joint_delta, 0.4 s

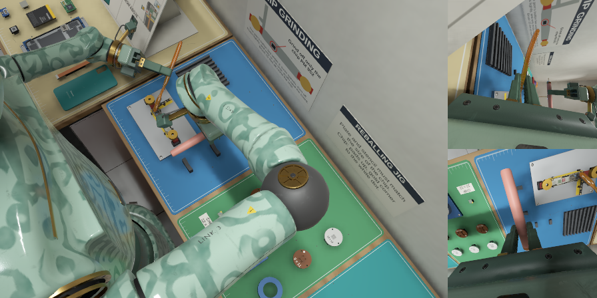R joints 93 2 -113 94 -120 79 73, 388 40 142, 7 0 -100, 0 100 0, 19. L joints -10 28 3 85 137 -63 -19, 408 275 67, 64 -75 -17, -19 -37 91, 9. Torso joints 405. Base. Camera 189 -283 990, 23 29 -93, 84 -55 3

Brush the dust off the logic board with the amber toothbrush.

R500499500500500500500482 L486486471546464557496491 B500500500
